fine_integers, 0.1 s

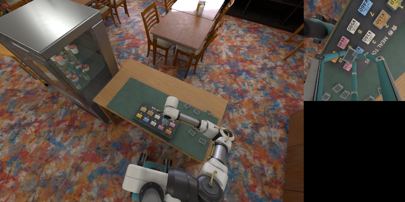R 452 -18 87, -2 2 -100, 97 -22 -3, 32, tips 0 -38 201, 13 7 201, -13 7 201. Base. Camera 48 8 1128, 47 11 -88, 23 -97 0
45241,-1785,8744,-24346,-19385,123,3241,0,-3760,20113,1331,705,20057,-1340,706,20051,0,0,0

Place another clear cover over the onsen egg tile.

48280,3197,8539,-24706,-18639,1,1749,0,-2746,19966,532,-129,19716,-539,-129,19709,7,3,-1
